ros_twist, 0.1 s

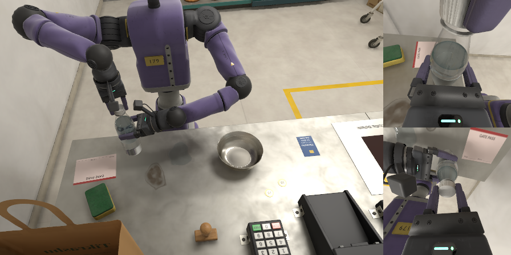R 300 -133 212, 1 0 -100, 37 -93 0, 32. L 300 -137 117, -7 -96 -25, -100 7 -1, 60. Camera 869 67 766, -64 2 -76, 8 100 -5

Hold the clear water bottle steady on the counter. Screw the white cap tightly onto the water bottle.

right_twist: {linear: {x: 0.004, y: -0.001, z: -0.002}, angular: {x: 0.03, y: 0.00, z: -1.90}}
right_gripper: {position: 0.025}
left_twist: {linear: {x: 0.000, y: 0.000, z: 0.000}, angular: {x: 0.00, y: 0.00, z: 0.00}}
left_gripper: {position: 0.053}
